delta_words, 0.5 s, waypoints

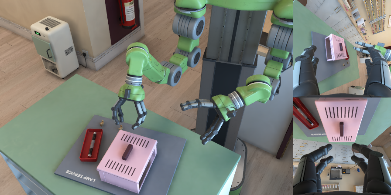R -107 817 732, -19 85 -49, 93 -1 -37, 50, tips 18 -33 147, 18 33 147, -18 33 147, -18 -33 146. L 136 793 698, -87 42 -24, -48 -78 39, 126, tips 18 74 147, 18 -74 147, -18 -74 147, -18 74 147. Base. Camera 1077, -3 69 73, 100 4 0

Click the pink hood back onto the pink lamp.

done
